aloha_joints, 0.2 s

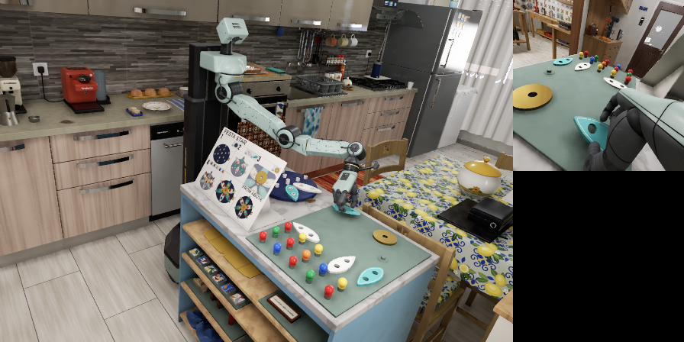R joints -17 65 37 -40 -93 103, 874 95 31, 31 2 -95, 9 -100 0, 28, tips 22 23 131, 22 89 131, 8 53 81, -13 50 72. Torso joints 491. Base. Camera 1628 -1123 812, -68 60 -43, 62 78 11
[-0.294, 1.134, 0.649, -0.697, -1.617, 1.789, 0.24, 0.022, 0.023, 0.131, 0.022, 0.089, 0.131, 0.008, 0.053, 0.081, -0.013, 0.050, 0.072, 0.491, 0.000, 0.000, 0.000]

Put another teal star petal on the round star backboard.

[-0.294, 1.136, 0.649, -0.697, -1.618, 1.788, 0.11, 0.022, 0.030, 0.129, 0.023, 0.082, 0.129, 0.008, 0.053, 0.078, -0.013, 0.051, 0.070, 0.491, 0.000, 0.000, 0.000]
